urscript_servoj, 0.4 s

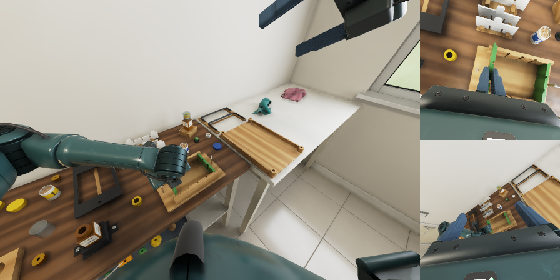R joints 93 57 -33 123 -87 89 60, 402 -177 479, 69 50 -52, 32 -86 -40, 110. L joints 86 26 -101 122 -124 100 128, 408 106 86, 43 26 -86, 51 -86 -1, 8. Torso joints 365. Base. Camera 113 -9 501, 75 -8 -66, -11 -99 0
servoj([1.6189, 0.9893, -0.5791, 2.1445, -1.5264, 1.5494, 1.0553]) # right
rq_move(0) # right
servoj([1.5000, 0.4514, -1.7655, 2.1305, -2.1564, 1.7513, 2.2310]) # left
rq_move(237) # left
set_torso([0.365])
set_base([0.000, 0.000, 0.0000])

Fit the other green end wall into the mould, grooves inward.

servoj([1.4587, 0.4439, -1.8027, 2.1087, -2.2134, 1.7238, 2.2425]) # left
rq_move(255) # left
